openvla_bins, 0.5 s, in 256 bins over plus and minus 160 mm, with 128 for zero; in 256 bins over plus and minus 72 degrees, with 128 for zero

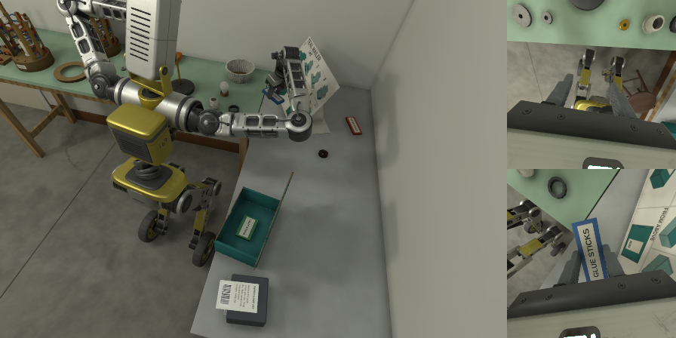R 87 -323 1173, -22 43 88, 79 -45 41, 38. L -386 -411 1132, -7 61 79, 92 34 -18, 63. Base. Camera 907, 7 -61 -79

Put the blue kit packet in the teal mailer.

80 139 145 128 127 128 79 128 128 128 128 128 128 146 128 128 128
